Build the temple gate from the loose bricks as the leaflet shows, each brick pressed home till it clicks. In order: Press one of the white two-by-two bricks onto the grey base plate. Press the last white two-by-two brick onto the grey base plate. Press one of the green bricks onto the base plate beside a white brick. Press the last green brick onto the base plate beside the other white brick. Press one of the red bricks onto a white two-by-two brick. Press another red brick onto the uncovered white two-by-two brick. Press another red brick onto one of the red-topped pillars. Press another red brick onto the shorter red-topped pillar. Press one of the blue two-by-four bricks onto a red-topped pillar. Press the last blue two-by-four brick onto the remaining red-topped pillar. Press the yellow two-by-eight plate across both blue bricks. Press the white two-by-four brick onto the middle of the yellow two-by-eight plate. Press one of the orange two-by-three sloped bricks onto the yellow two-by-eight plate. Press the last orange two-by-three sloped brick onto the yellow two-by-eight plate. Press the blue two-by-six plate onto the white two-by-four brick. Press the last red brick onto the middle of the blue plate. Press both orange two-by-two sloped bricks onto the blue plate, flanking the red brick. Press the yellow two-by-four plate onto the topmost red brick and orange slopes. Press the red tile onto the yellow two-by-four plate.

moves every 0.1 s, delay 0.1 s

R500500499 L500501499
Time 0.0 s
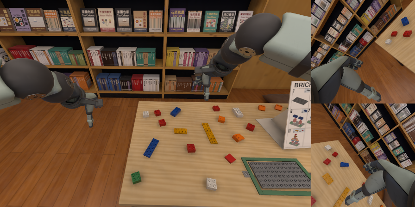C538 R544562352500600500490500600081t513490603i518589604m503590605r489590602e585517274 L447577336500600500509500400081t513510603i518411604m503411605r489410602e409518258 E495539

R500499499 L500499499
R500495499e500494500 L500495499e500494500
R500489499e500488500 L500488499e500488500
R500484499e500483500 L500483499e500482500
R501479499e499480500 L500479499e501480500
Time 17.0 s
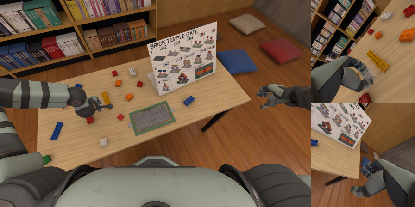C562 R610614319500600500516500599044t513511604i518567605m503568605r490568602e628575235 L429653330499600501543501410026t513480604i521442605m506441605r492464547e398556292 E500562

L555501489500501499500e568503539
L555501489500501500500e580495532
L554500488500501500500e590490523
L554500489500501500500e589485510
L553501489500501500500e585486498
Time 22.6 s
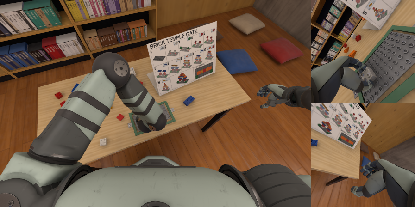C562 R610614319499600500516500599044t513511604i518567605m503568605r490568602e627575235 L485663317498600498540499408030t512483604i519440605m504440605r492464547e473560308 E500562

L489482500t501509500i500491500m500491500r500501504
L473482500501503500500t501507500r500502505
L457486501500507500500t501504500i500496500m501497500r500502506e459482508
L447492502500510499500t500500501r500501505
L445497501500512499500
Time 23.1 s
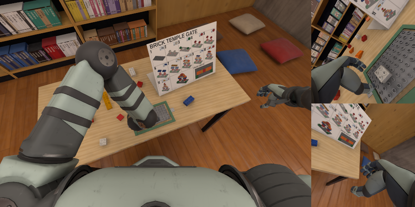C562 R610615319499600500516500599044t513511604i518567605m503568605r490568602e627575235 L474656318497600498535499406046t513490604i520432605m505432605r492466551e463552310 E500562

L449500500500512499500t500499500r500500502e434485497
L453500500500511499500e437480490
L457499500500510499500e440477483
L460499500500509499500e438482477
L463500501500509499500e435490471
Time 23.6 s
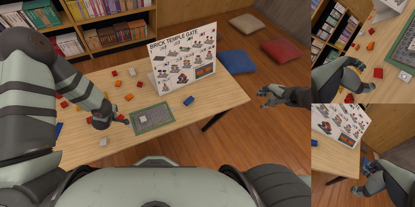C562 R610615319500600500516500599044t513511604i518567605m503568605r490568602e628576235 L448654319498600499515499401044t513489604i519432605m506433605r492467555e430543307 E500562

L461499502500510499500e435496464
L455499502500512499500
L451498502500513499500
L450498502501513498500
L455499501501511499500
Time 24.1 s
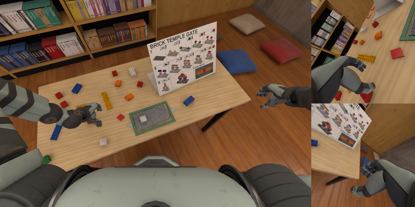C562 R611614319500600500516500599044t513511604i518567605m503568605r490568602e628576235 L425653320499600499497499400044t513489604i519432605m506433605r492467555e400539289 E500562

L465500501500507500500
L478501501
L491501500
hold
hold
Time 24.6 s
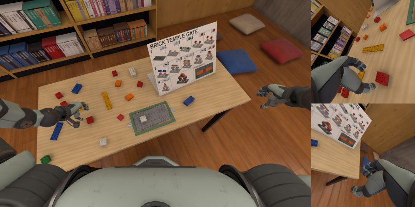C562 R610614319500600500516500599044t513511604i518567605m503568605r490568602e628575235 L409653321500600499486499401044t513489604i519432605m506433605r492467555e392539281 E500562

hold
hold
hold
L500501500
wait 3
B500498502
B499489510
B499476522
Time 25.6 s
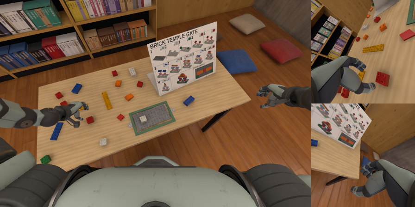C562 R611614319500600500516500599044t513511604i518567605m503568605r490568602e628575235 L409653321500600499486499401044t513489604i519432605m506433605r492467555e393539281 E500562

B498463534
B498453543
B498445550
B499441555
B499440556
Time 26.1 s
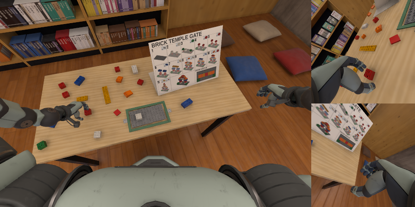C561 R611614319500600500516500599044t513511604i518567605m503568605r490568602e628575235 L409653321500600499486499401044t513489604i519432605m506433605r492467555e393539281 E500562

B499442553
B498447548
B498456541
B498467532
B499479520
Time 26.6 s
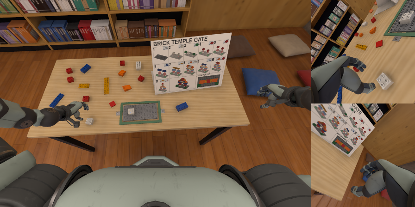C561 R610615319499600500516500599044t513511604i518567605m503568605r490568602e627575236 L408652321499600499486499401044t513489604i519432605m506433605r492467555e392539281 E500562

hold
hold
hold
hold
hold
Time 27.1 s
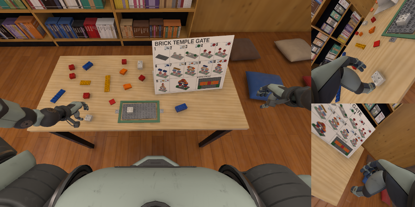C562 R611614319500600500516500599044t513511604i518567605m503568605r490568602e628575235 L409653321500600499486499401044t513489604i519432605m506433605r492467555e393539281 E500562

hold
hold
hold
L500504501500503500500
L501506503501505500500
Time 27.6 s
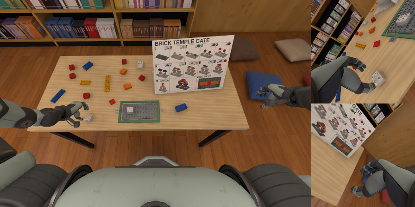C562 R611614319500600500516500599044t513511604i518567605m503568605r490568602e628575235 L409653321500600499486499401044t513489604i519432605m506433605r492467555e393539281 E500562

hold
L500502501
hold
hold
hold
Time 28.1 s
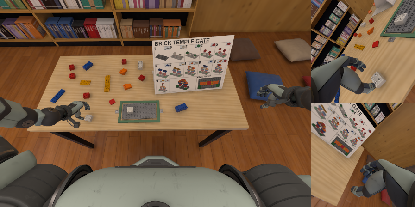C562 R610614319500600500516500599044t513511604i518567605m503568605r490568602e628575235 L409654322500600500481500402044t513489604i519432605m506433605r492467555e392541282 E500562

L501507496500498500500
L501514494500497500500
L501519494500497499500
L500520496500498500500
L500517498500499500500
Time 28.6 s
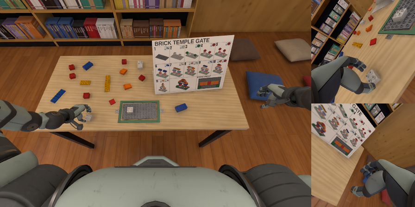C562 R610614319500600500516500599044t513511604i518567605m503568605r490568602e628575235 L409659321500600500485500401044t513489604i519432605m506433605r492467555e391545282 E500562

L501512499
L500506499
L500502499
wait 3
Lt500496500i500504500m500503500
Lt500493500i500507500m500506500
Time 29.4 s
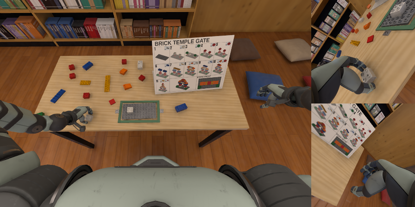C562 R610614319500600500516500599044t513511604i518567605m503568605r490568602e628575235 L410664320500600500486500401044t513489604i519432605m506433605r492467555e391550284 E500562

Lt500490500i500510500m500509500
Lt500489500i500511500m500511500
Lt500498500i500502500m500502500
Lt501492498i500502499m500502499r500500499
Lt502481495i499506498m499506497r500500498
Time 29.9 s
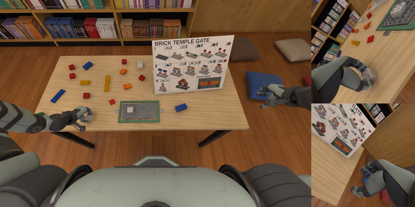C562 R610614319500600500516500599044t513511604i518567605m503568605r490568602e628575235 L410664320500600500486500401028t513482605i520441605m506441605r492467555e391550284 E500562

Lt502476492i499510497m499510496
Lt502478493i499511497r500500497
Lt502477493i499513497m500513496
Lr500500498
Lr500500498
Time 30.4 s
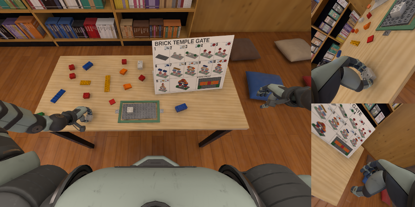C562 R610614319500600500516500599044t513511604i518567605m503568605r490568602e628575235 L410664320500600500486500401026t513479604i520441605m505440605r492466552e391550284 E500562

Lt502476492r500500498
L501495500
L503486500r500499498
L515480502
L532480504500499500500
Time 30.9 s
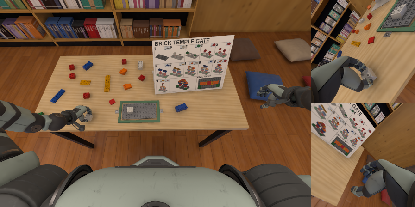C562 R611614319500600500516500599044t513511604i518567605m503568605r490568602e628575235 L410661320500600500486500401026t513480604i520441605m506441605r492466549e391547283 E500562

L546485506500498500500
L552491507500497500500r500499499
L554495507500497501500
L555496507500497501500
L556497507500496500500e551496531
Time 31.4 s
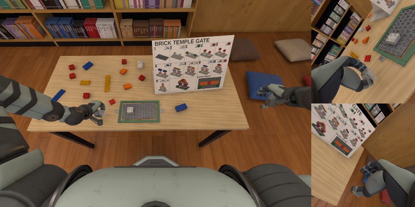C562 R610614319500600500516500599044t513511604i518567605m503568605r490568602e628575235 L434654324500600500490500401026t513480604i520441605m506441605r492465547e404541294 E500562

L555497507500496500500
L555496508500496500500
L554496508501496500500
L554497507501496500500
L554497507500496500500
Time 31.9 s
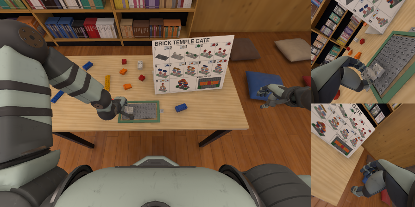C562 R610615319500600500516500599044t513511604i518567605m503568605r490568602e628575235 L464652328500600500496500400026t513480604i520441605m506441605r492465547e436540308 E500562

L552501508500497500500
L548507507500497500500
L537514505
L519518502501499500500
L506516500
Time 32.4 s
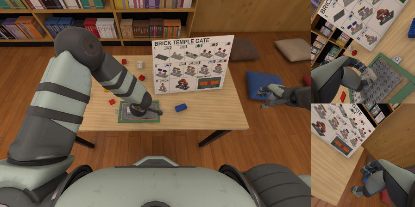C562 R610615319500600500516500599044t513511604i518567605m503568605r490568602e627575235 L490654331500600499501499400026t513480604i520441605m506441605r492465547e462545309 E500562

hold
L499502500
hold
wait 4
L498501499
hold
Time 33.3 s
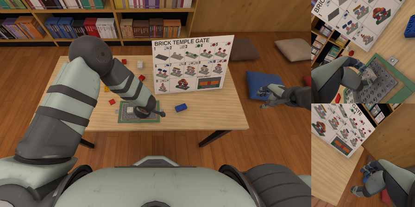C562 R610615319499600500516500599044t513511604i518567605m503568605r490568602e627575235 L492658332500600500502500400026t513480604i520441605m506441605r492465547e465549309 E500562

L498500498
hold
hold
L497507500501499500500t502474491i498513496m499513495r499499500
L496512500502498501500t502473490i498514496
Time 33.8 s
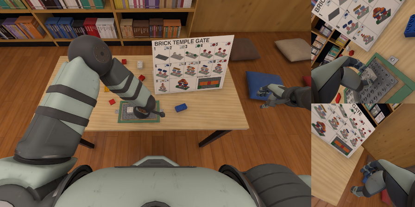C562 R610615319500600500516500599044t513511604i518567605m503568605r490568602e627575235 L491658331500600500502500400026t513480604i520441605m506441605r492465547e464549309 E500562

L497510499m499514495
L500506499t503472490
L500503500501500500500
L498502502
L496502500
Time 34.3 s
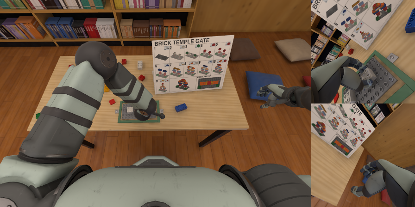C562 R610615319500600500516500599044t513511604i518567605m503568605r490568602e627575235 L491662332499600502503502400026t512480604i519441605m505441605r491464547e466553310 E500562

L496502498
L498502496
L500502495
L502502497
L503502500
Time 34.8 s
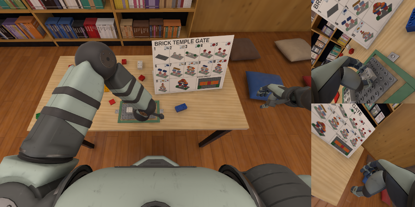C562 R610615319500600500516500599044t513511604i518567605m503568605r490568602e627576235 L490662331499600503504503400026t513480604i519441605m505441605r491464547e466553310 E500562

L501502502
L498502502
L497502500
L497502498
L498503498
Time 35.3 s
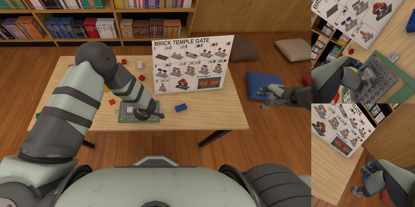C562 R610615319499600500516500599044t513511604i518567605m503568605r490568602e627575235 L490662332499600503503503400026t513480604i519441605m505441605r491464547e466553310 E500562

L499505498
L500506498
L499508498
L499509498
L499509498
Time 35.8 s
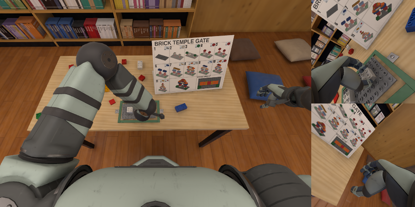C561 R610615319500600500516500599044t513511604i518567605m503568605r490568602e627576235 L490662332499600503504503400026t513480604i519441605m505442605r491464547e466554310 E500562

L499509498
L499510498
hold
L499510498
L499508498
L499505498
hold
